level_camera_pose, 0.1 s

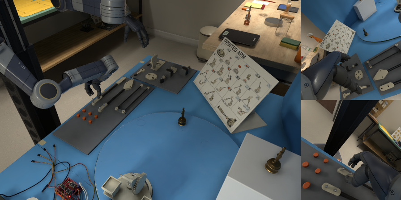R -289 758 938, 0 100 0, -84 0 54, 34, tips 15 23 124, 24 71 125, 6 72 126, -10 40 66, -21 39 60. L -86 564 1128, 0 100 0, -87 0 50, 96, tips 15 12 123, 21 -106 124, 4 -106 125, -13 -107 122, -28 -104 102. Base. Camera 816, 0 65 76, 100 1 0
R428689484500600500416500554034t500500500i500500500m500500500r500500500l500500500 L479641532500600500413500550096t500500500i500500500m500500500r500500500l500500500 B500500500

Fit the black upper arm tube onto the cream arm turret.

R428690484500600500416500554034
